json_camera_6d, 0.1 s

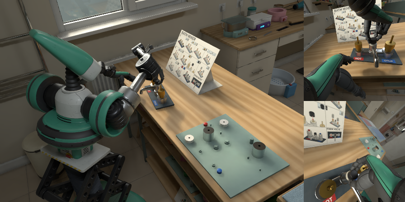R 33 -124 1568, 10 81 58, 81 28 -52, 26, tips 14 25 124, 25 65 125, 7 67 125, -10 43 56, -22 42 51. L -134 -87 1615, 44 86 26, -69 51 -51, 96, tips 15 12 123, 21 -106 124, 4 -106 125, -13 -107 122, -28 -104 102. Base. Camera 927, -10 -81 -58
{"right": {"position": [0.033, -0.124, 1.568], "rotation": [0.577, -0.524, 0.626, 0.811, 0.275, -0.517], "gripper": 0.026, "thumb": [0.014, 0.025, 0.124], "index": [0.025, 0.065, 0.125], "middle": [0.007, 0.067, 0.125], "ring": [-0.010, 0.043, 0.056], "little": [-0.022, 0.042, 0.051]}, "left": {"position": [-0.134, -0.087, 1.615], "rotation": [0.573, -0.047, -0.818, -0.689, 0.514, -0.512], "gripper": 0.096, "thumb": [0.015, 0.012, 0.123], "index": [0.021, -0.106, 0.124], "middle": [0.004, -0.106, 0.125], "ring": [-0.013, -0.107, 0.122], "little": [-0.028, -0.104, 0.102]}, "base": [0.000, 0.000, 0.000]}

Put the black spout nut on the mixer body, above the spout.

{"right": {"position": [0.033, -0.122, 1.568], "rotation": [0.197, -0.591, 0.782, 0.976, 0.040, -0.216], "gripper": 0.030, "thumb": [0.015, 0.023, 0.124], "index": [0.025, 0.068, 0.125], "middle": [0.007, 0.069, 0.125], "ring": [-0.010, 0.043, 0.056], "little": [-0.021, 0.041, 0.052]}, "left": {"position": [-0.134, -0.087, 1.614], "rotation": [0.572, -0.047, -0.819, -0.689, 0.514, -0.511], "gripper": 0.096, "thumb": [0.015, 0.012, 0.123], "index": [0.021, -0.106, 0.124], "middle": [0.004, -0.106, 0.125], "ring": [-0.013, -0.107, 0.122], "little": [-0.028, -0.104, 0.102]}, "base": [0.000, 0.000, 0.000]}
